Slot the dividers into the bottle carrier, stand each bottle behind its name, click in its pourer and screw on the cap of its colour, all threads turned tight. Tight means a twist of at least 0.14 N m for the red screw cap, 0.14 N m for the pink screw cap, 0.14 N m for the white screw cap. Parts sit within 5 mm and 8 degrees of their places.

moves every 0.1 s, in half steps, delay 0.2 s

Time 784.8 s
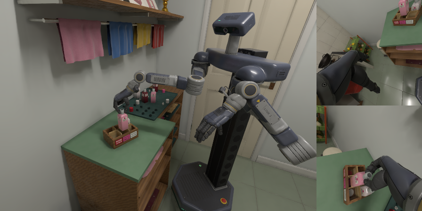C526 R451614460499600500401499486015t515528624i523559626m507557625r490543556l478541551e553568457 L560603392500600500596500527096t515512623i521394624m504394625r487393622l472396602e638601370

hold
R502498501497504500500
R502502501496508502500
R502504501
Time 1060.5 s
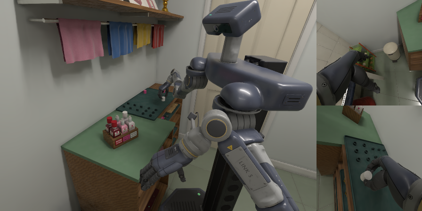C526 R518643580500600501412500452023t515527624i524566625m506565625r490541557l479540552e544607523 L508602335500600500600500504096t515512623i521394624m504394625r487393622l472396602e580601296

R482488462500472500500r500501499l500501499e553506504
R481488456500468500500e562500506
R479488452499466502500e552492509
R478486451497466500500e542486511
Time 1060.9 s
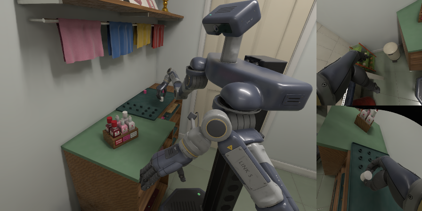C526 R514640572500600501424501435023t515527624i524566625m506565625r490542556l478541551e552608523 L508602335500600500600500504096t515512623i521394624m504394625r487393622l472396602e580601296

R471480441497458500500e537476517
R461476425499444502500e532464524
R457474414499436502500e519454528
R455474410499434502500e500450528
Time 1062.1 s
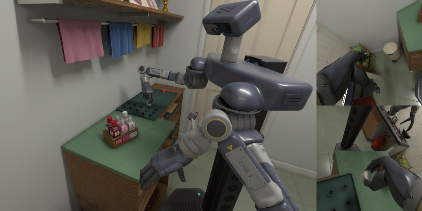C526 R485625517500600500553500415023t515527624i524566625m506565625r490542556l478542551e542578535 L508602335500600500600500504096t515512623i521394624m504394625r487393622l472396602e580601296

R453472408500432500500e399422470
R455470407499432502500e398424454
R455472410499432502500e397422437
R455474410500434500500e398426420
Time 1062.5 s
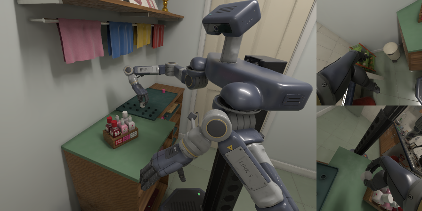C526 R474619497500600500589500454023t515527624i524566625m506565625r490542556l478542551e520560529 L508603335500600500600500504096t515512623i521394624m504394625r487393622l472396602e580601296

R453480408500434500500e407450412
R453488408497432500500e416480409
R464504427499444502500
R476522453500464500500
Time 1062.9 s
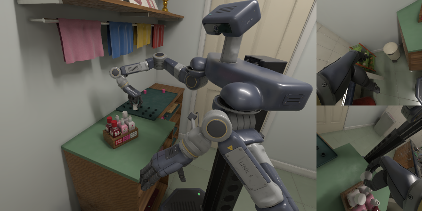C526 R465615479500600500600500497023t515527624i524566625m506565625r490542556l478542551e499549510 L508603335500600500600500504096t515512623i521394624m504394625r487393622l472396602e580601296

R490522477500482500500
R499510494
hold
hold
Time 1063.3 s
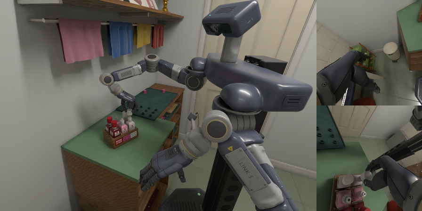C526 R460618470500600500598500522023t515527624i524566625m506565625r490542556l478542551e494552503 L508603335500600500600500504096t515512623i521394624m504394625r487393622l472396602e580601296

R503500500
R501506498
R501510498
R503514500
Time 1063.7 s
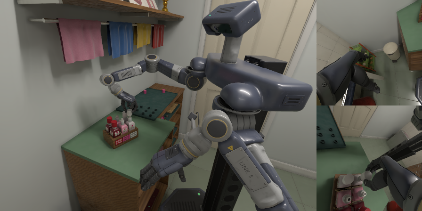C526 R460619470500600500598500521023t515527624i524566625m506565625r490542556l478542551e494552503 L509603335500600500600500504096t515512623i521394624m504394625r487393622l472396602e580601296

R502516501
R502516501
R502514501
R503514503e497504497
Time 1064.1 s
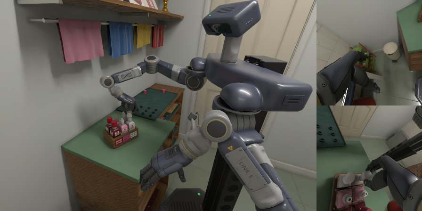C526 R460622469500600500598500521023t515527624i524566625m506565625r490542556l478542551e493554503 L509603335500600500600500504096t515512623i521394624m504394625r487393622l472396602e580601296

R504514501e497504497
R503512500e497502495
R503510500e497502495
Re498504499
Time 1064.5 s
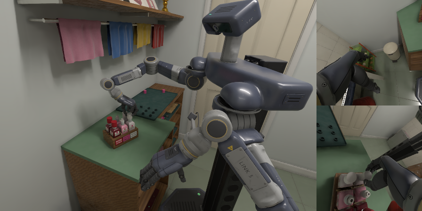C526 R461625470500600500598500521023t515527624i524566625m506565625r490542556l478542551e493555503 L509603335500600500600500504096t515512623i521394624m504394625r487393622l472396602e580601296

hold
Ri498486496m500489496r500501500
hold
hold
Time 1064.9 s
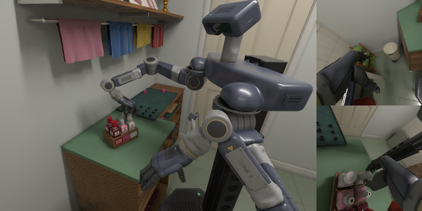C526 R461626469500600500598500521023t515527624i524566625m506565625r490543556l478542551e493555503 L509603335500600500600500504096t515512623i521394624m504394625r487393622l472396602e580601296

Re500514503
Re501528506
Re501532506
R502502501500530500500
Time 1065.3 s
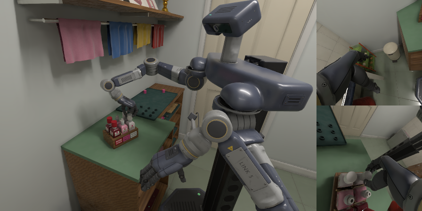C526 R461626469500600500598500521023t515527624i524566625m506565625r490543556l478542551e493558503 L509603335500600500600500504096t515512623i521394624m504394625r487393622l472396602e580601296

R502502501500572500500
R502502501499596502500e532524544
R503502503499602502500
R503502503500604500500t505525491e555518560
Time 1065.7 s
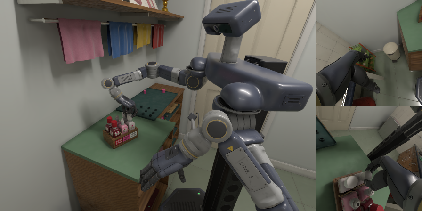C526 R460626469500600500597500478023t514527624i524566625m506565625r490543556l478542551e497564509 L508603335500600500600500504096t515512623i521394624m504394625r487393622l472396602e580601296

R502502501500604500500
R502502501500604500500e575510563
R502502501499604502500
R502502501499602502500e584496555
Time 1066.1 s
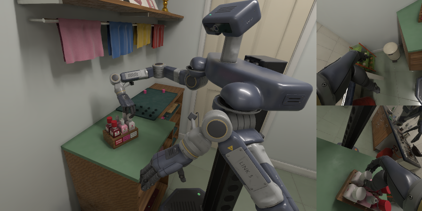C526 R460626470500600501545501411023t515527624i524566625m506565625r490543556l478542551e510567522 L509603335500600500600500504096t515512623i521394624m504394625r487393622l472396602e580601297

R503502500499602502500
R503502500500604500500e587476539
R503502500500604500500
R503502500499594502500e550438515
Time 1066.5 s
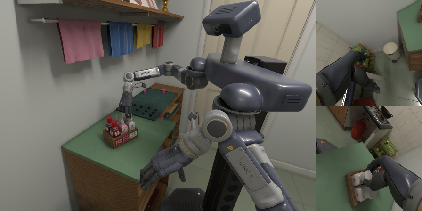C526 R460626470500600501480501402023t515527624i524566625m506565625r490543556l478542551e528564533 L509602335500600500600500504096t515512623i521394624m504394625r487393622l472396602e579601296

R503502500499580502500
R503502500499564502500e506410487
R503500500499536502500
hold
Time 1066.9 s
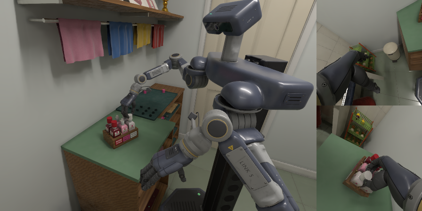C526 R460627470500600500428500431023t515527624i524566625m506565625r490543556l478542551e535548533 L509603335500600500600500504096t515512623i521394624m504394625r487393622l472396602e580601296

hold
R503502500
hold
Rt503522493i498488496m500491496
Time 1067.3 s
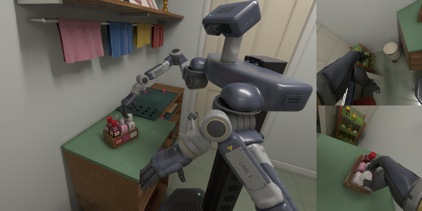C526 R460626470500600500424500435023t515527624i524566625m506565625r490543556l478542551e535545533 L508603335500600500600500504096t515512623i521394624m504394625r487393622l472396602e579601296

Rt501509498i499495499m500496499
Rt500499500i500501500m500501500
Rt500498500i500502500m500502500
Rt500498500i500504500m500503500
Rt501497500i500504500m500504500
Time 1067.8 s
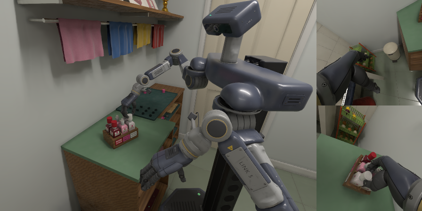C526 R460627470500600500424500435028t515524624i524567625m506567625r490543556l478542551e535545533 L509603335500600500600500504096t515512623i521394624m504394625r487393622l472396602e579601296

Rt501495500i500506500m500507500r500498503l500499503
Rr500499503
Rt500498500r500498506l501498506
Rm500501500l500499503
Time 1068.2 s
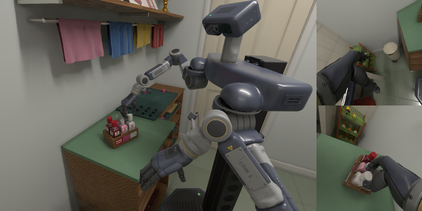C526 R460627469500600500424500435038t516520624i524573625m506573625r490542558l478541553e535545533 L508603335500600500600500504096t515512623i521394624m504394625r487393622l472396602e579601296

R502498501500498500500
R502498501500474500500r500500502l500500502e509564515
R502500501500442500500r500500502
R502500501500426500500r500500502
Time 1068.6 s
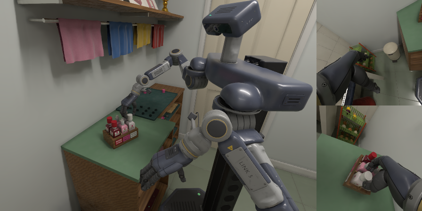C526 R460627469500600500430500429039t515519624i524574625m506574625r490541563l478540556e536551534 L509603335500600500600500504096t515512623i521394624m504394625r487393622l472396602e579601296

R500498500500424500500r500500502l501500502
R501498498500448500500
R504498498500478500500
Re494492498
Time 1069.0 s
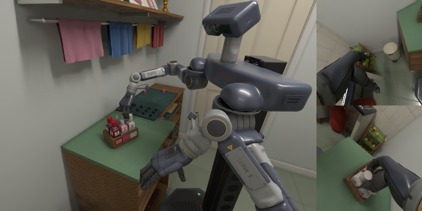C526 R460627470500600500472500404039t515519624i524574625m506574625r490541565l479540559e531566534 L508603335500600500600500504096t515512623i521394624m504394625r487393622l472396602e579601296

R503498500r500499501
hold
hold
hold
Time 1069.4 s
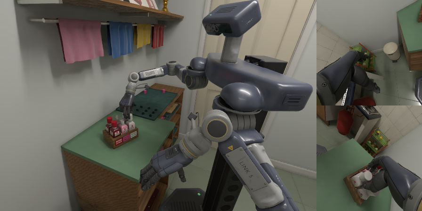C526 R461626470500600500474500403039t515519624i524574625m506574625r490540566l479540559e530565533 L509603335500600500600500504096t515512623i521394624m504394625r487393622l472396602e580601296

hold
R502502501
hold
hold
hold
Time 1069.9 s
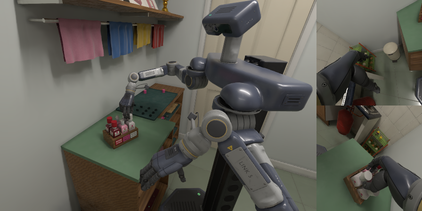C526 R460627470500600500474500403039t515519624i524574625m506574625r490540566l479540559e530566533 L509603335500600500600500504096t515512623i521394624m504394625r487393622l472396602e580601296

Rt500505500i500495500m500495500
hold
Ri500495500m500495500
Rt499504500i500495500m500495500
Ri500495500m500495500
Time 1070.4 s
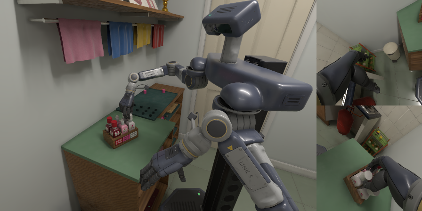C526 R460627470500600500474500403031t516524624i524570625m506570625r490540566l479540559e530566533 L509603335500600500600500504096t515512623i521394624m504394625r487393622l472396602e580601296

Rt500499500i500497500m500495500
Rt500503499i499498499m500499499
Rt501514497i499494498m500495498r500501498l500500499
Rt502524493i498490497m499491496r500500497l500500497
Rt503526492i498487497m499489496r500500497
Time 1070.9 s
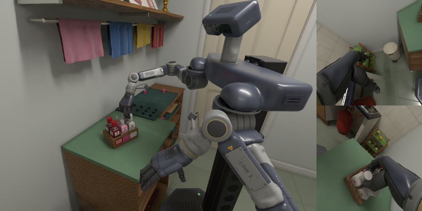C526 R460627470500600500474500403026t515525624i524567625m506566625r490540566l479540559e530566533 L508603335500600500600500504096t515512623i521394624m504394625r487393622l472396602e580601296

Ri498486496m500488495r500500497
Rr500500497l501501498e503522500
Rr500500497l501501498e506538499
R503498500500510500500r500500497l501501498e508538499
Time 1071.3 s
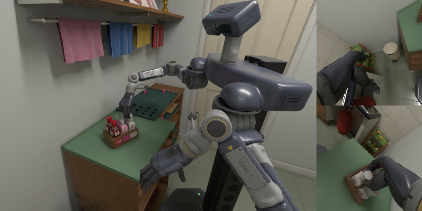C526 R460627470500600500474500403023t515527624i524566625m506565625r490540562l479540556e530567533 L508603335500600500600500504096t515512623i521394624m504394625r487393622l472396602e580601296

R503498500500544500500t503525492r500500497l500500498e534520509
R503498500502576501500
R503498500502582501500r500501497l500500498
R503498500500574500500
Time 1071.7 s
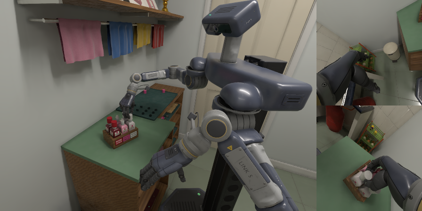C526 R460627470500600501446500416023t514527624i524566625m507565625r491540559l479541553e537571535 L508603335500600500600500504096t515512623i521394624m504394625r487393622l472396602e580601296

R504500498498570499500e509480502
R504500498498570499500r499501499l500501499e501516498
R503500500500572500500 Le500498497
R500500500500576500500
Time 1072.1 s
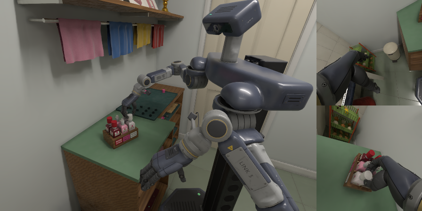C526 R461627470501600500410501456023t514527624i524566625m507565625r490541557l479541552e540567536 L508603335500600500600500504096t515512623i521394624m504394625r487393622l472396602e580601297

R500500500500586500500t505525492r500502499
R500500500500596500500
R500500500501602498500e398530451
R501500498501606498500
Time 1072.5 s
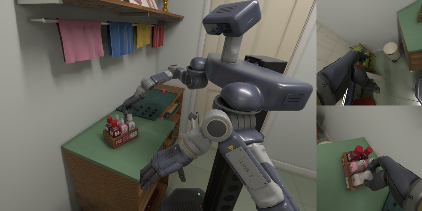C526 R461627470500600499402500518023t515527624i524566625m507565625r490543556l478542551e529574532 L509602335500600500600500504096t515512623i521394624m504394625r487393622l472396602e580601296

R503500500501608498500e393512432
R504500501501608498500e399468431
R503500503503608497500e407436427
R503500503503608497500e424432431
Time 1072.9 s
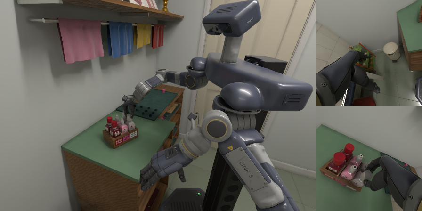C526 R461627470499600499453501588023t515527624i524566625m507564625r490543556l478542551e507574519 L509603335500600500600500504096t515512623i521394624m504394625r487393622l472396602e580601296

R503500503501578498500e455456454
R502498501501534498500
hold
hold
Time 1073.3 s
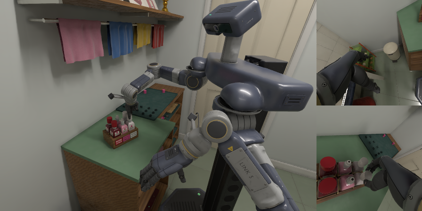C526 R461627469499600500495500600023t515527624i524566625m507564625r490543556l478542551e497565509 L508603335500600500600500504096t515512623i521394624m504394625r487393622l472396602e580601296

hold
Rt504523493i498488497m499491497
Rt502511498i499495499m499496499
R503500503t500499500i500501500m500501500
Rt500498500i500501500m501502500
Rt500497500i500503500m501503500
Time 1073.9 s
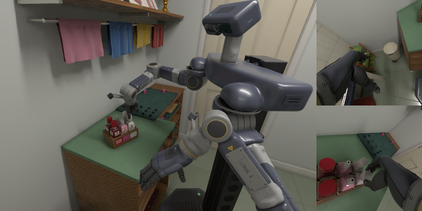C526 R461627469500600500496500600025t515526624i524566626m506565625r490543556l478542551e497565509 L509603335500600500600500504096t515512623i521394624m504394625r487393622l472396602e580601296

Rt500497500i500504500m500504500
Rt501494500i500506500m500507500r500499502l500499502
Rr500498506l500499503
Rr500499504l501497504
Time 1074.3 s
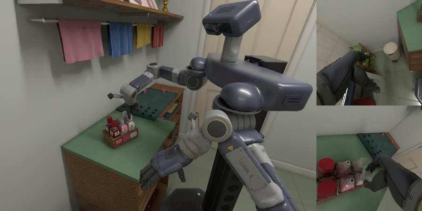C526 R461627470500600500496500600033t514522624i524570626m507569625r490543556l478542551e497565509 L509603335500600500600500504096t515512623i521394624m504394625r487393622l472396602e580601296

Rt500501500i499501500m499501500r500497504l501499505
R502498501500498500500r500498504l500500503
R500498500500468500500l500500503e505450504
R500498500500428500500e522410520
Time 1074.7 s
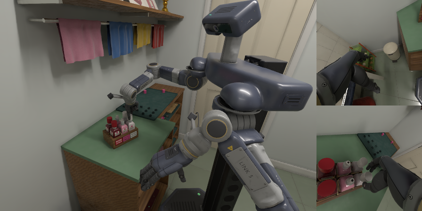C526 R461627470500600500496500600040t515519624i524574626m506574625r490540561l479539556e497565509 L508603335500600500600500504096t515512623i521394624m504394625r487393622l472396602e580601296

R503498503500404500500r500500502e544424538
R506500502500398500500l500500501
R504500501500396500500r500501501
R502500501497396500500r500501501e596502572
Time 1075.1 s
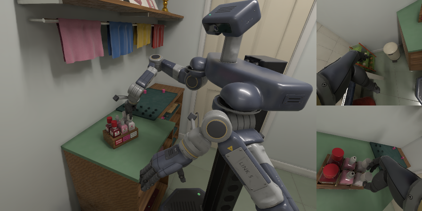C526 R461627470501600500443500582039t515520624i523574626m506574625r490539565l479539559e506550517 L509603335500600500600500504096t515512623i521394624m504394625r487393622l472396602e580601296

R500500500497396500500m501501500e606510570
R497500497497396500500m502505501
R496500499500410500500m502507502
R498498499499428502500m501503501e551480516
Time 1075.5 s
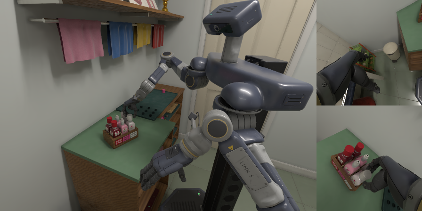C526 R461627470501600500402501518037t515520624i523574626m506570625r490540566l478539559e526549531 L509602335500600500600500504096t515512623i521394624m504394625r487393622l472396602e580601296

R501498498497438500500m499500500e537498512
R502498501497442500500e525502507
R500498503499444502500
R500498503502446501500m500499500
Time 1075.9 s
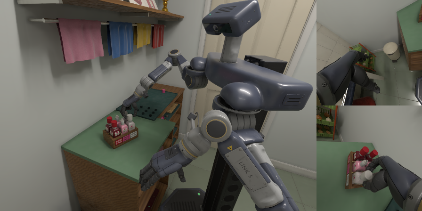C526 R461628470501600500407501464039t515520624i523574626m506575626r490540566l478539559e535547533 L508603335500600500600500504096t515512623i521394624m504394625r487393622l472396602e580601296

R500498500500446500500e507542511
R501500498500442500500
R503500497500430500500
R504498498500420500500e471572495
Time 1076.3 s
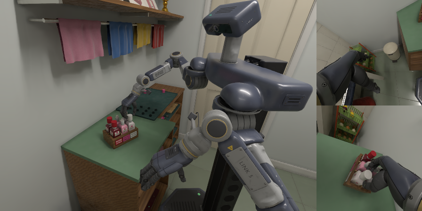C526 R460627470500600500428501430039t515520624i523574626m506574626r490540566l478539559e536555535 L508603335500600500600500504096t515512623i521394624m504394625r487393622l472396602e579601296

R503498500499408502500
R502500501500400500500e430536472
R503502500500396500500e412512460
R501500498502396501500
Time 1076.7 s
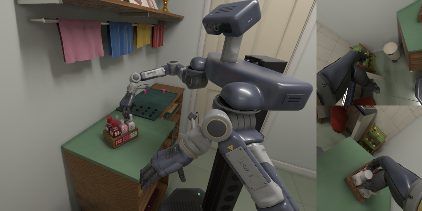C526 R461627470500600500484500401039t515520624i523574626m506574626r490540566l478539559e526568532 L509602335500600500600500504096t515512623i521394624m504394625r487393622l472396602e580601296

R500498500502396501500e410496443
R503498500502398501500
R504498501503432500500
R502500501501474498500
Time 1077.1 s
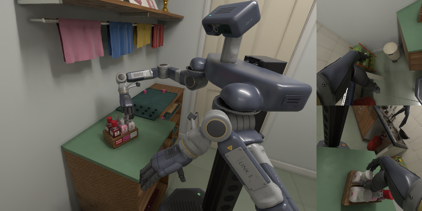C526 R460627470500600499558500419039t515520624i523574626m506574626r490540566l478539559e508568520 L508603335500600500600500504096t515512623i521394624m504394625r487393622l472396602e580601296

hold
R503500503502500501500
hold
R502498501
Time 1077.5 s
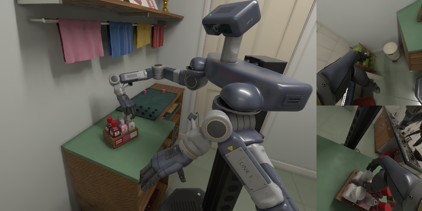C526 R461627470500600499574499433039t515520624i523574626m506574626r490540566l478539559e505568518 L509603335500600500600500504096t515512623i521394624m504394625r487393622l472396602e580601296

hold
hold
Rt500505500i500494500m500494500
hold
Rt500505500i500494500m500494500
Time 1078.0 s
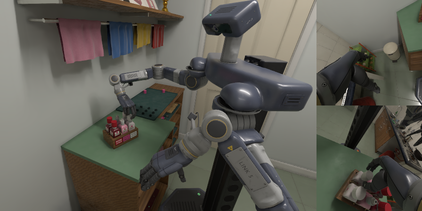C526 R461627470500600500574500433037t515521624i523573626m506572626r490540566l478539559e505568518 L508603335500600500600500504096t515512623i521394624m504394625r487393622l472396602e580601296

Rt500504500i500494500m500501500
Rt500504500i500494500
Rt500500499i500498500m500498500
Rt500508498i499495498m500493498r500500499
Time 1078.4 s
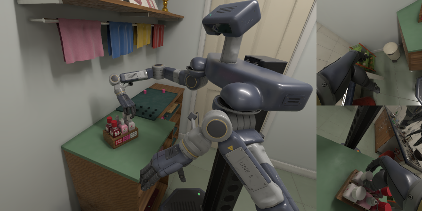C526 R461627470500600500574500433028t515525625i524566626m506570626r490540566l478539559e505568518 L509603335500600500600500504096t515512623i521394624m504394625r487393622l472396602e580601296

Rt501518495i499490496m500489496r500500497l501500498
Rt502526492i498487496m500487495
Rt502520494i499490497m500491497r500500497l501501497
Rt502517495i499492497m499492497r500500497
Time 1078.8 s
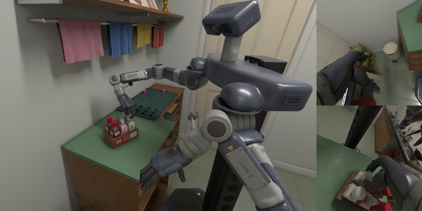C526 R461627470500600500574500433024t515527624i524565625m506567625r490540564l479539558e505568518 L508603335500600500600500504096t515512623i521394624m504394625r487393622l472396602e580601296

Rr500500497l500500498e501514498
Rr500500497l500500498e500526497
R503500500500506500500e503528500
R503498500500544500500i498491498r500501497l500501498
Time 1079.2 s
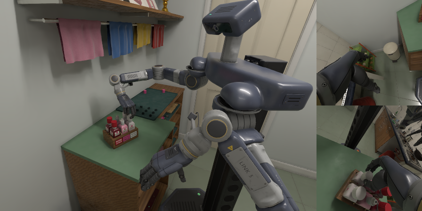C526 R461627470500600500574500433024t515527624i524565625m506567625r490540560l479540555e506571518 L508603335500600500600500504096t515512623i521394624m504394625r487393622l472396602e580601296

R502500501500584500500
R502500501500600500500t502518495i498490498m500491497l500501498e581518553
R502500501499602502500t502520494i498489497m500490497r499501498l500501498
R503500500499604502500t502523493i498487496m500489496e589504543
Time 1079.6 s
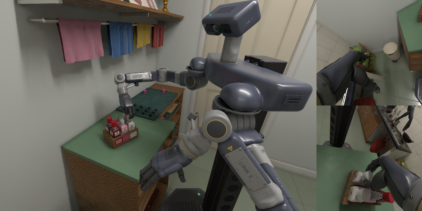C526 R461627470500600501531500405024t515527624i524565625m506567625r491541558l479541553e517576526 L509603335500600500600500504096t515512623i521394624m504394625r487393622l472396602e580601296

R500500500500604500500t503524492m500488495r499501499
R500500500500596500500r500502499e570480528
R500500500499590502500
R502500501499582502500
